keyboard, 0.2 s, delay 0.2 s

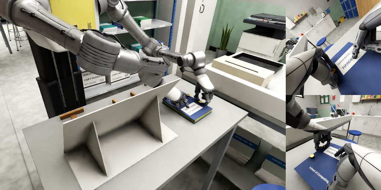R 198 528 757, 29 85 44, 81 2 -59, 76, tips 8 -13 132, 16 111 134, 7 47 81, -11 43 72. L 327 536 766, 1 100 -2, -46 2 89, 8, tips 17 -33 122, 18 -69 124, 7 -47 80, -11 -44 71. Base. Camera 565, 2 55 84, 100 -4 0

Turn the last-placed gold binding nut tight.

R> x15 L> f1 e13 x3 thumb -1 5 0 index 0 1 1
